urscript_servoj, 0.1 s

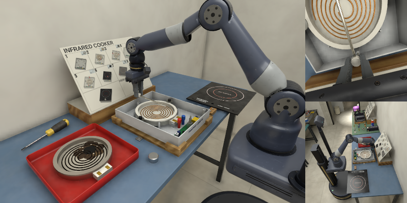R joints -12 50 57 0 73 12, 618 121 90, -1 0 -100, 0 100 0, 21. Torso joints 461. Base. Camera 41 719 466, 57 -69 -45, -77 -63 0
servoj([-0.2129, 0.8699, 0.9992, -0.0007, 1.2791, 0.2094])
rq_move(207)
set_torso([0.461])
set_base([0.000, 0.000, 0.0000])

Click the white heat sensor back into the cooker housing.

servoj([-0.2212, 0.8753, 1.0022, 0.0029, 1.2690, 0.2167])
rq_move(255)
